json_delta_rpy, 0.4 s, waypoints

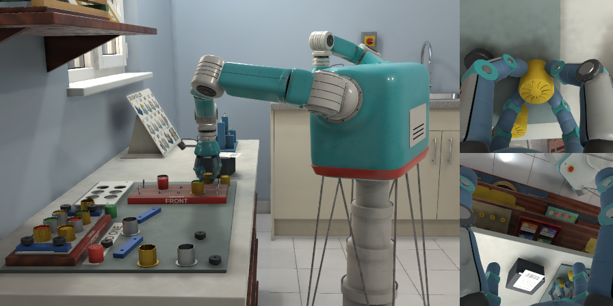R 281 -265 257, 0 0 -100, 0 100 0, 126, tips 0 -73 123, 72 0 123, 0 72 123, -72 0 123. L 519 120 31, 0 0 -100, 93 -37 0, 27, tips 0 20 123, 20 0 122, 0 -20 123, -21 0 122. Base. Camera -458 1517 457, 53 -83 -20, -85 -53 -2

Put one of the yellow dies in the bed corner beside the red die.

{"left": {"position": {"x": -0.6, "y": 0.0, "z": 9.1}, "grip": 0.09, "thumb": {"thumb_x": 0.0, "thumb_y": -13.4, "thumb_z": -6.1}, "index": {"index_x": -16.3, "index_y": 0.0, "index_z": -7.3}, "middle": {"middle_x": 0.0, "middle_y": 20.3, "middle_z": -10.2}, "ring": {"ring_x": 16.3, "ring_y": 0.0, "ring_z": -7.2}}}
